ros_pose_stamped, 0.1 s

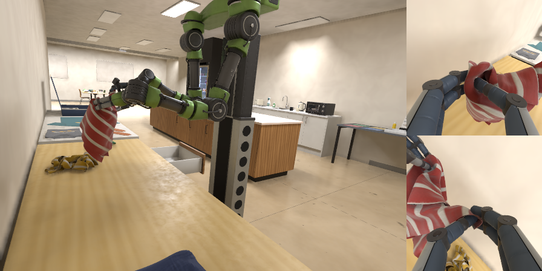R 546 -172 1254, 97 19 -16, 24 -59 77, 0, tips 0 -3 144, 12 3 147, -12 3 146. L 636 6 1205, 67 -68 -31, -71 -70 0, 0, tips 0 7 142, 12 -11 145, -12 -9 145. Base. Camera 784 1033 1309, -54 -81 -21, -84 54 7
right_pose: {position: {x: 0.5462, y: -0.1717, z: 1.2541}, orientation: {x: 0.653, y: 0.393, z: 0.608, w: 0.221}}
right_gripper: {position: 0.0000}
right_thumb: {thumb_x: 0.0000, thumb_y: -0.0034, thumb_z: 0.1440}
right_index: {index_x: 0.0115, index_y: 0.0026, index_z: 0.1469}
right_middle: {middle_x: -0.0115, middle_y: 0.0031, middle_z: 0.1465}
left_pose: {position: {x: 0.6359, y: 0.0065, z: 1.2050}, orientation: {x: 0.747, y: -0.315, z: 0.540, w: 0.225}}
left_gripper: {position: 0.0000}
left_thumb: {thumb_x: 0.0000, thumb_y: 0.0065, thumb_z: 0.1417}
left_index: {index_x: 0.0115, index_y: -0.0105, index_z: 0.1455}
left_middle: {middle_x: -0.0115, middle_y: -0.0095, middle_z: 0.1449}
base: {forward: 0.0000, left: 0.0000, turn_left: 0.000}

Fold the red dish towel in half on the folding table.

right_pose: {position: {x: 0.5621, y: -0.1691, z: 1.2668}, orientation: {x: 0.648, y: 0.436, z: 0.555, w: 0.287}}
right_gripper: {position: 0.0001}
right_thumb: {thumb_x: 0.0000, thumb_y: 0.0214, thumb_z: 0.1277}
right_index: {index_x: 0.0115, index_y: -0.0194, index_z: 0.1339}
right_middle: {middle_x: -0.0115, middle_y: -0.0192, middle_z: 0.1340}
left_pose: {position: {x: 0.6399, y: 0.0140, z: 1.1920}, orientation: {x: 0.752, y: -0.316, z: 0.533, w: 0.224}}
left_thumb: {thumb_x: 0.0000, thumb_y: -0.0121, thumb_z: 0.1314}
left_index: {index_x: 0.0115, index_y: 0.0080, index_z: 0.1367}
left_middle: {middle_x: -0.0115, middle_y: 0.0074, middle_z: 0.1369}
base: {forward: -0.0001, left: -0.0001, turn_left: 0.000}
